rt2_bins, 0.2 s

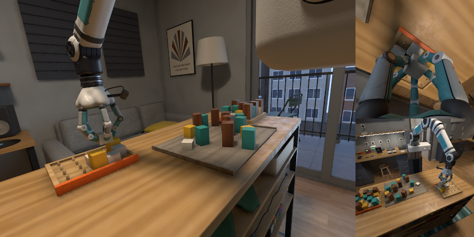R 675 196 112, -2 -2 -100, 17 98 -2, 37, tips 0 -27 145, 28 -9 146, 16 22 145, -16 20 145, -25 -7 145. Base. Camera 122 285 257, 81 -55 -22, -58 -81 -8

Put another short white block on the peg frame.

0 150 160 125 127 129 129 219 128 128 128 128 128 128 128 128 128 129 128 128 128 127 127 128 128 128
